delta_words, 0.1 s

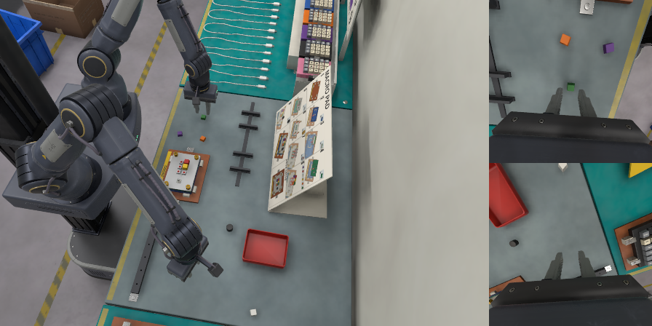R -117 985 290, 0 100 0, -49 0 -87, 30. L -130 1063 896, 0 100 0, -99 0 16, 30. Base. Camera 1912, 2 85 53, 100 -2 0

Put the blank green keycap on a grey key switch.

R right 0 L left 1 down 17 away 1 cw 1 close 4
